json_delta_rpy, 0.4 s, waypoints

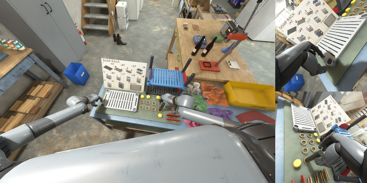R 377 -265 171, -1 0 -100, 89 46 -1, 35, tips 17 20 123, 26 72 125, 6 72 125, -13 40 66. L 505 268 107, 0 0 -100, -78 62 0, 19, tips 16 -22 123, 26 -71 125, 6 -44 75, -13 -40 66. Base. Head -10 59. Camera 117 -12 856, 51 -9 -86, -17 -99 0

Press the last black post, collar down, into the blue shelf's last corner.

{"right": {"position": {"x": 0.0, "y": 0.0, "z": -8.0}, "rotation": {"roll": 0.5, "pitch": -0.1, "yaw": -0.6}, "grip": 0.24, "thumb": {"thumb_x": 0.1, "thumb_y": 5.1, "thumb_z": 0.0}, "index": {"index_x": -1.3, "index_y": -8.1, "index_z": 0.0}, "middle": {"middle_x": 0.0, "middle_y": -8.2, "middle_z": 0.0}, "ring": {"ring_x": -0.1, "ring_y": 0.0, "ring_z": 0.1}}, "left": {"position": {"x": 0.4, "y": 0.4, "z": -0.2}, "thumb": {"thumb_x": 0.1, "thumb_y": 0.0, "thumb_z": 0.0}, "index": {"index_x": -0.3, "index_y": -0.6, "index_z": 0.0}, "middle": {"middle_x": 0.0, "middle_y": 0.0, "middle_z": -0.3}, "ring": {"ring_x": -0.3, "ring_y": -0.9, "ring_z": -0.4}}, "head": {"pan": 0.2, "tilt": -0.1}}
